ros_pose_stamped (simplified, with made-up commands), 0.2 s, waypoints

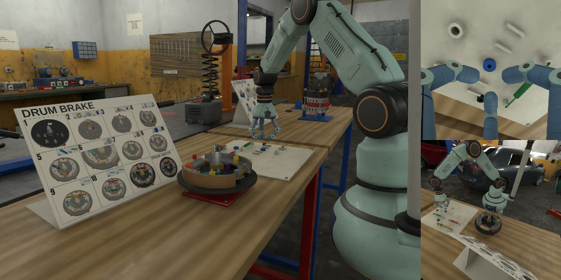R 407 -339 54, 0 0 -100, 100 0 0, 30, tips 0 -23 133, 20 11 133, -20 11 132. Base. Camera -9 787 355, 49 -83 -25, -86 -51 -1
pose: {position: {x: 0.4073, y: -0.3394, z: 0.0536}, orientation: {x: -0.708, y: -0.706, z: 0.002, w: 0.001}}
gripper: {position: 0.0303}
thumb: {thumb_x: 0.0000, thumb_y: -0.0234, thumb_z: 0.1325}
index: {index_x: 0.0200, index_y: 0.0115, index_z: 0.1325}
middle: {middle_x: -0.0199, middle_y: 0.0113, middle_z: 0.1323}
base: {forward: 0.0000, left: 0.0000, turn_left: 0.000}

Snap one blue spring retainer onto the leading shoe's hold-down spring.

pose: {position: {x: 0.4071, y: -0.3458, z: 0.0306}, orientation: {x: -0.707, y: -0.707, z: 0.003, w: -0.003}}
gripper: {position: 0.0308}
thumb: {thumb_x: 0.0000, thumb_y: -0.0231, thumb_z: 0.1321}
index: {index_x: 0.0204, index_y: 0.0111, index_z: 0.1323}
middle: {middle_x: -0.0202, middle_y: 0.0114, middle_z: 0.1321}
base: {forward: 0.0001, left: 0.0000, turn_left: 0.000}
